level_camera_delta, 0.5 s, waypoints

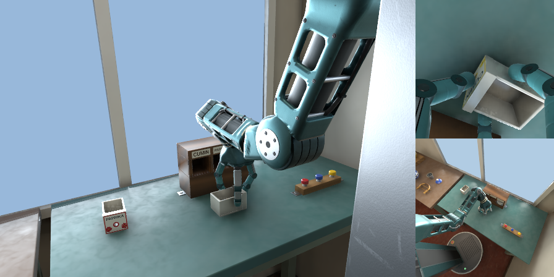R 68 389 722, 0 100 -1, -89 0 -45, 52, tips 0 -22 153, 35 20 155, -35 20 155. Base. Camera 430, -1 30 95, 100 4 0

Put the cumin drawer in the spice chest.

R502461501497500505529t500475500i511507497m489507498 B500500500
